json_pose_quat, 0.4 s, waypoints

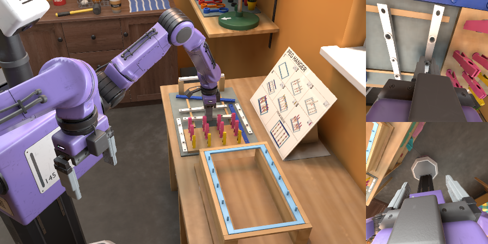R 346 -96 424, 0 0 -100, 0 -100 0, 94. L 226 658 40, 1 0 -100, 56 -83 0, 15. Base. Camera 752 -411 910, -42 68 -60, 86 51 -2
{"right": {"position": [0.346, -0.096, 0.424], "rotation": [0.000, 1.000, 0.000, 0.000], "gripper": 0.094}, "left": {"position": [0.226, 0.658, 0.040], "rotation": [0.000, -0.955, -0.295, -0.003], "gripper": 0.015}, "base": [0.000, 0.000, 0.000]}

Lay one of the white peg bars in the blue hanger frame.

{"right": {"position": [0.346, -0.097, 0.424]}, "left": {"position": [0.252, 0.628, 0.130], "rotation": [0.001, -0.955, -0.298, -0.001], "gripper": 0.008}}
